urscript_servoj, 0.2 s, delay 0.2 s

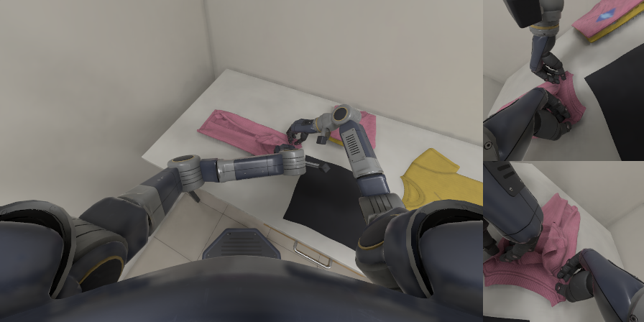R joints 52 45 -59 74 67 -75 -53, 539 -239 818, 1 1 -100, 56 83 1, 8, tips 15 35 125, 21 58 126, 4 58 126, -12 55 122, -28 57 109. L joints -18 50 -71 75 11 -82 72, 424 -183 818, 1 0 -100, -97 24 -1, 4, tips 15 -36 125, 21 -54 126, 4 -56 125, -13 -55 122, -28 -58 109. Torso joints 565. Base. Head 0 60. Camera 99 -1 1409, 50 0 -87, 0 -100 0
servoj([0.9014, 0.7804, -1.0351, 1.2891, 1.1712, -1.3027, -0.9268]) # right
rq_move(234) # right
set_thumb([0.015, 0.035, 0.125]) # right
set_index([0.021, 0.058, 0.126]) # right
set_middle([0.004, 0.058, 0.126]) # right
set_ring([-0.012, 0.055, 0.122]) # right
set_little([-0.028, 0.057, 0.109]) # right
servoj([-0.3151, 0.8751, -1.2394, 1.3111, 0.1979, -1.4305, 1.2507]) # left
rq_move(243) # left
set_thumb([0.015, -0.036, 0.125]) # left
set_index([0.021, -0.054, 0.126]) # left
set_middle([0.004, -0.056, 0.125]) # left
set_ring([-0.013, -0.055, 0.122]) # left
set_little([-0.028, -0.058, 0.109]) # left
set_torso([0.565])
set_base([0.000, 0.000, 0.0000])
set_head([-0.0015, 1.0483])

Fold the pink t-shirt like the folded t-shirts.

servoj([0.8971, 0.7812, -1.0373, 1.2795, 1.1667, -1.3025, -0.9276]) # right
rq_move(255) # right
set_thumb([0.015, 0.045, 0.124]) # right
set_index([0.021, 0.048, 0.125]) # right
set_middle([0.004, 0.051, 0.126]) # right
set_ring([-0.012, 0.047, 0.122]) # right
set_little([-0.027, 0.049, 0.109]) # right
servoj([-0.3167, 0.8746, -1.2380, 1.2994, 0.2043, -1.4238, 1.2463]) # left
rq_move(255) # left
set_thumb([0.015, -0.042, 0.125]) # left
set_index([0.021, -0.047, 0.124]) # left
set_middle([0.004, -0.048, 0.126]) # left
set_ring([-0.013, -0.047, 0.122]) # left
set_little([-0.027, -0.051, 0.109]) # left
set_base([0.000, 0.000, 0.0002])
set_head([-0.0003, 1.0463])
